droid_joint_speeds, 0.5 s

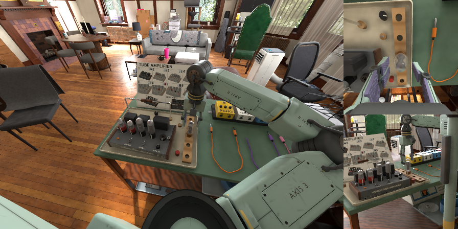R joints 53 103 -73 119 -71 98 -117, 622 58 127, 1 0 -100, 9 -100 0, 55. Torso joints 602. Base. Camera 234 27 536, 69 23 -69, 32 -95 0

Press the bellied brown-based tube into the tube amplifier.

[0.01, -0.08, -0.13, 0.07, -0.13, -0.08, 0.02, 0.77, 0.000, 0.000, 0.000, 0.000]
